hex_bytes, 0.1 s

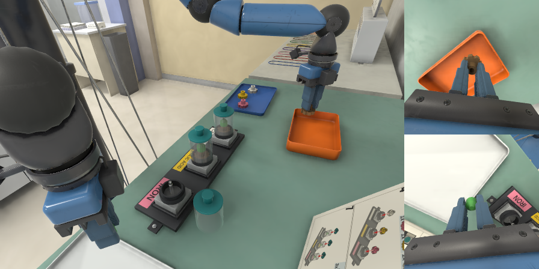R -161 292 180, 0 100 0, -32 0 95, 20. L 305 322 584, -1 100 0, 95 1 30, 17. Base. Camera 403, -4 58 82, 100 7 0

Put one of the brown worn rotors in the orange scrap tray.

800800800800800800FFF800800800800800800FFF800800800
